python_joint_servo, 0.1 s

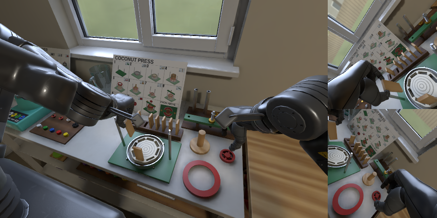R joints 118 81 -68 127 -81 82 -156, 415 -285 958, 0 0 -100, 90 44 0, 21, tips 15 22 124, 15 72 125, 6 43 74, -10 40 66, -21 39 60. L joints 141 18 -96 128 81 -99 105, 415 43 933, 15 21 -97, -99 -2 -16, 16, tips 15 -25 124, 15 -67 125, 7 -45 63, -10 -43 56, -22 -42 51. Torso joints 129. Base. Camera 112 -221 1288, 71 29 -64, 35 -94 -4
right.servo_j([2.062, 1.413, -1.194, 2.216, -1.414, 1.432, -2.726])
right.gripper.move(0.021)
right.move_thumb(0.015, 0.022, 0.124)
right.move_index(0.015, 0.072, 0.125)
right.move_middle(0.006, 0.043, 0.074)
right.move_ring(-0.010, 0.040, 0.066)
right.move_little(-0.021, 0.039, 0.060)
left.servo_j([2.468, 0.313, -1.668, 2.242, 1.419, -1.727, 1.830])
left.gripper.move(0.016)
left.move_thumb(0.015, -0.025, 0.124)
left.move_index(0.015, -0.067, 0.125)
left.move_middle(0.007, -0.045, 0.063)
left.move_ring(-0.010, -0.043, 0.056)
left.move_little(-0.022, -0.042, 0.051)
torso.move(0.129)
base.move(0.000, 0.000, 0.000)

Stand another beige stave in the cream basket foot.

right.servo_j([2.066, 1.414, -1.191, 2.216, -1.411, 1.435, -2.726])
right.move_thumb(0.015, 0.021, 0.125)
right.move_index(0.015, 0.072, 0.126)
right.move_middle(0.006, 0.044, 0.074)
right.move_ring(-0.010, 0.040, 0.065)
right.move_little(-0.021, 0.039, 0.059)
left.servo_j([2.396, 0.267, -1.738, 2.298, 1.331, -1.721, 1.944])
left.gripper.move(0.000)
left.move_thumb(0.016, -0.039, 0.121)
left.move_index(0.017, -0.053, 0.121)
left.move_ring(-0.010, -0.044, 0.056)
left.move_little(-0.021, -0.041, 0.051)
torso.move(0.128)
